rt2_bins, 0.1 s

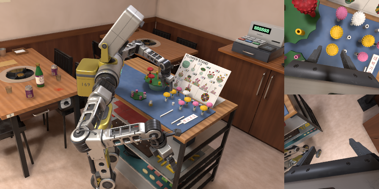R 363 -486 219, 37 21 -91, 49 -87 0, 110. L 426 337 122, 20 22 -96, 72 -69 -1, 62. Base. Camera 221 -1285 1000, 1 86 -51, 100 3 7

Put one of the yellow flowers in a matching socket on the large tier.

0 128 128 128 128 128 128 0 128 128 125 128 128 127 111 128 128 128
